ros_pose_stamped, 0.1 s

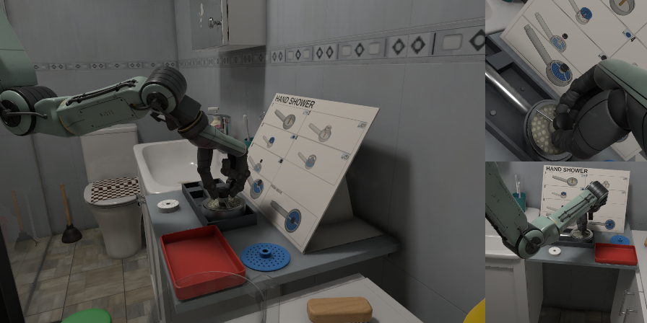R 663 15 74, 0 -1 -100, 75 67 0, 21, tips 19 35 148, 31 76 150, 7 75 149, -13 51 68. Base. Camera 826 -662 342, -16 95 -28, 99 16 -2
pose: {position: {x: 0.6626, y: 0.0155, z: 0.0740}, orientation: {x: 0.408, y: 0.913, z: -0.001, w: 0.003}}
gripper: {position: 0.0210}
thumb: {thumb_x: 0.0192, thumb_y: 0.0351, thumb_z: 0.1482}
index: {index_x: 0.0308, index_y: 0.0758, index_z: 0.1497}
middle: {middle_x: 0.0074, middle_y: 0.0746, middle_z: 0.1493}
ring: {ring_x: -0.0135, ring_y: 0.0507, ring_z: 0.0677}
base: {forward: 0.0000, left: 0.0000, turn_left: 0.000}

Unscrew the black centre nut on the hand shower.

pose: {position: {x: 0.6624, y: 0.0156, z: 0.0740}, orientation: {x: 0.252, y: 0.968, z: -0.002, w: -0.001}}
gripper: {position: 0.0061}
thumb: {thumb_x: 0.0199, thumb_y: 0.0458, thumb_z: 0.1454}
index: {index_x: 0.0298, index_y: 0.0694, index_z: 0.1478}
middle: {middle_x: 0.0074, middle_y: 0.0701, middle_z: 0.1476}
ring: {ring_x: -0.0135, ring_y: 0.0507, ring_z: 0.0676}
